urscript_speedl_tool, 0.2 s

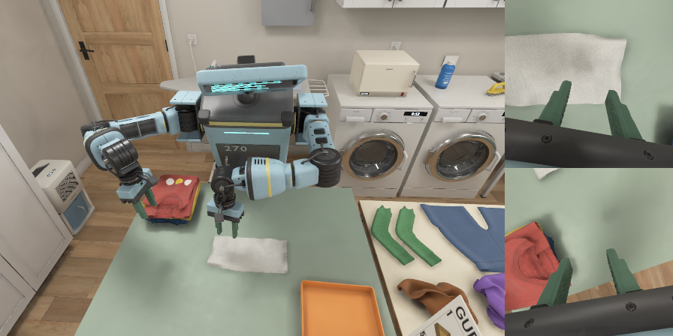R -339 659 626, 14 99 -4, -23 -1 -97, 46. L -95 770 619, 0 99 -15, -94 5 34, 46. Base. Camera 869, -1 62 78, 100 1 0

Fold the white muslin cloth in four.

speedl(in_tool([-0.074, 0.033, -0.008, 0.02, -0.02, 0.03]), a=5) # right
rq_move(149) # right
speedl(in_tool([0.053, 0.085, 0.072, 0.04, -0.05, -0.64]), a=5) # left
rq_move(148) # left
set_base([0.000, 0.000, 0.00])
